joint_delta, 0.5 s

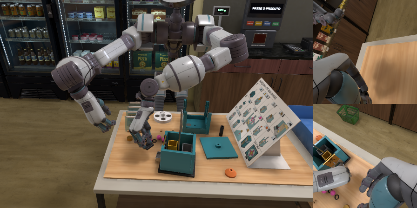R joints 97 37 -47 61 86 -107 17, 808 -302 230, -67 27 -70, 74 30 -60, 26, tips 21 35 153, 34 81 155, 9 81 155. L joints 122 9 -111 85 62 -60 43, 799 -146 88, 11 35 -93, -78 61 13, 3, tips 21 -42 153, 24 -75 155, 9 -56 78. Torso joints 457. Base. Camera 1608 -92 764, -87 -1 -50, -2 100 1

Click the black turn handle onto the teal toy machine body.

R499500500500500501500501t500500500i500500500m500500500 L543477472534498508354497t503488497i502513496m500501501
